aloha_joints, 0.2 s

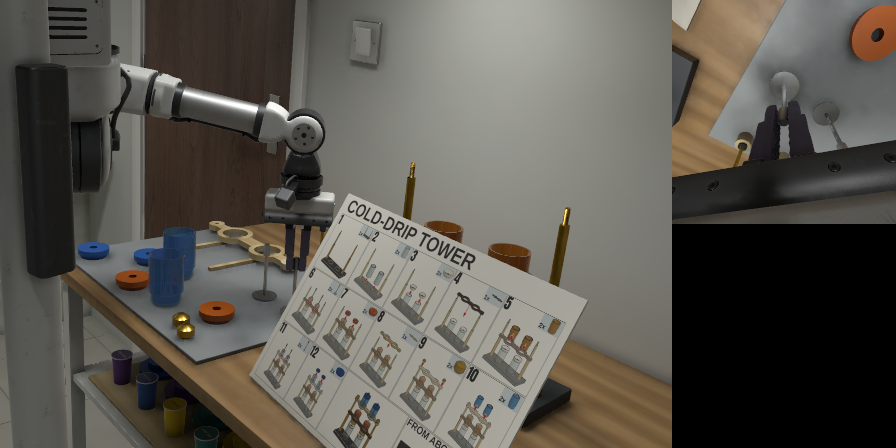R joints -59 94 98 112 89 80 -88, 699 25 103, 0 -1 -100, -58 81 0, 10. Torso joints 682. Base. Camera -218 -710 548, 77 56 -30, 60 -79 8
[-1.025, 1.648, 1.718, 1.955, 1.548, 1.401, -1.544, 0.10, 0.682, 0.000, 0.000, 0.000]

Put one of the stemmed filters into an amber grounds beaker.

[-1.029, 1.688, 1.664, 1.960, 1.491, 1.436, -1.542, 0.06, 0.683, 0.000, 0.000, 0.000]
